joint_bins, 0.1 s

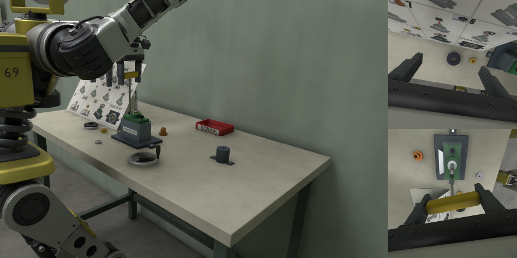R joints 126 5 -110 97 -55 72 -25, 359 44 222, 0 0 -100, -97 -26 0, 83. L joints 107 65 -98 119 100 -92 54, 374 260 185, 0 0 -100, 0 -100 0, 110. Torso joints 364. Base. Camera -297 -838 388, 72 62 -30, 66 -74 6

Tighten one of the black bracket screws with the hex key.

133 126 123 128 134 123 166 170 128 128 128 128 128 128 128 255 128 128 128 128
